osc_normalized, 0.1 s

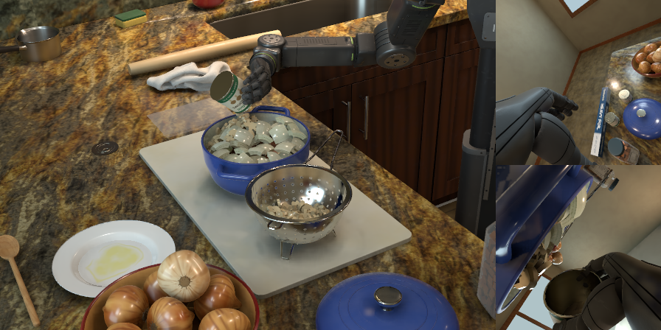R 186 -596 184, 81 -58 -11, 59 80 10, 60, tips 15 5 105, 18 78 106, 3 77 105, -11 76 102, -23 73 92. L 402 -81 600, 0 0 -100, -100 0 0, 81, tips 13 10 103, 18 -89 104, 3 -90 105, -11 -90 102, -24 -88 86. Camera 1559 -98 890, -81 -28 -52, -30 95 -5

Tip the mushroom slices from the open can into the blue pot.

[0.000, 0.000, 0.000, 0.000, 0.000, 0.000, -0.11, 0.000, 0.000, 0.000, 0.000, 0.000, 0.000, 0.000, 0.000, 0.000, 0.000, 0.000, 0.000, 0.000, 0.000, 0.000, 0.000, 0.000, 0.000, 0.000, 0.000, 0.000, -1.00, 0.000, 0.000, 0.000, 0.000, 0.000, 0.000, 0.000, 0.000, 0.000, 0.000, 0.000, 0.000, 0.000, 0.000, 0.000]
